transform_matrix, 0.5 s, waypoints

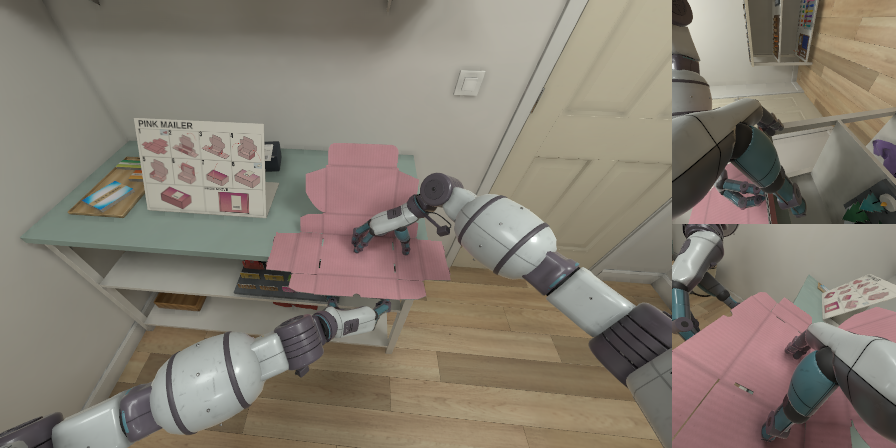R 703 -73 820, 1 4 -100, -2 100 4, 119, tips 22 -15 151, 30 130 154, 6 131 154. L 547 -8 776, 82 2 -56, -3 100 0, 119, tips 21 14 152, 30 -128 154, 7 -129 155. Base. Head 6 47. Camera 168 9 1485, 68 7 -73, 10 -99 0
right matrix: -1.000 -0.019 0.014 0.703 -0.019 0.999 0.035 -0.073 -0.014 0.035 -0.999 0.820; gripper: 0.119; thumb: 0.022 -0.015 0.151; index: 0.030 0.130 0.154; middle: 0.006 0.131 0.154
left matrix: -0.565 -0.027 0.825 0.547 -0.017 1.000 0.021 -0.008 -0.825 -0.002 -0.565 0.776; gripper: 0.119; thumb: 0.021 0.014 0.152; index: 0.030 -0.128 0.154; middle: 0.007 -0.129 0.155
base: 0.000 0.000 0.000
head: 0.101 0.818

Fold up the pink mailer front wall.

right matrix: -1.000 -0.019 0.006 0.703 -0.018 0.999 0.051 -0.075 -0.007 0.050 -0.999 0.808; gripper: 0.110; thumb: 0.021 -0.009 0.152; middle: 0.006 0.129 0.155
left matrix: -0.565 -0.035 0.824 0.564 -0.023 0.999 0.027 -0.009 -0.825 -0.003 -0.566 0.849; thumb: 0.022 0.014 0.152; index: 0.030 -0.129 0.154; middle: 0.005 -0.130 0.154
